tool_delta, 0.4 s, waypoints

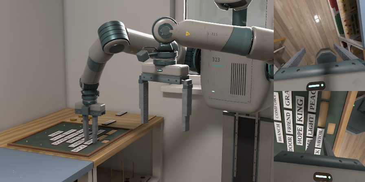R -205 546 1806, 0 100 0, 91 0 -41, 29. L 76 300 1154, 0 100 0, -78 0 62, 128. Camera 572, 0 18 98, 100 0 0

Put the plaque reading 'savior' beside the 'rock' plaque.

R499500504500500500493 L500500500500500500500
